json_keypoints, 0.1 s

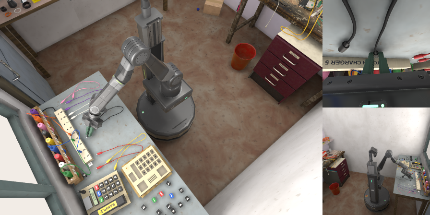R 67 -622 17, 26 -66 -71, 93 37 -1, 10. Base. Camera 617 -469 1155, -34 23 -91, 60 80 -2
{"arm": {"points": [35.8, -543.3, 101.8, 52.9, -628.0, 17.1, 80.9, -616.8, 17.0]}, "base": [0.0, 0.0, 0.000]}

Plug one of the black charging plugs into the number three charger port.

{"arm": {"points": [35.7, -542.6, 107.5, 56.9, -626.2, 23.4, 75.6, -618.5, 22.9]}}
